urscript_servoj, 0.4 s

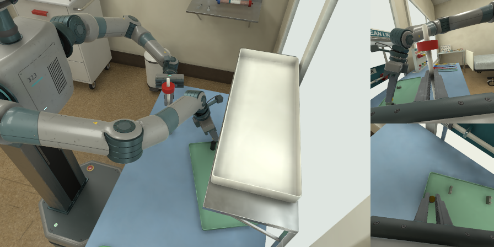R joints 87 -3 -105 70 -107 59 -129, 715 175 935, 35 20 -91, 49 -87 0, 17. L joints 13 67 -34 115 -20 38 -102, 495 205 1048, 27 -96 0, -96 -27 1, 11. Torso joints 772. Base. Camera 770 -570 1845, -16 64 -75, 96 27 2
servoj([1.5248, -0.0605, -1.8350, 1.2178, -1.8610, 1.0217, -2.2449]) # right
rq_move(222) # right
servoj([0.2199, 1.1620, -0.5991, 2.0055, -0.3474, 0.6664, -1.7788]) # left
rq_move(234) # left
set_torso([0.772])
set_base([0.000, 0.000, 0.0000])

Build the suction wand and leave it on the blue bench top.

servoj([1.5057, -0.0628, -1.8460, 1.2081, -1.8757, 1.0063, -2.2422]) # right
rq_move(254) # right
servoj([0.2207, 1.1626, -0.5997, 2.0057, -0.3480, 0.6657, -1.7778]) # left
rq_move(254) # left
set_base([0.000, 0.000, -0.0004])
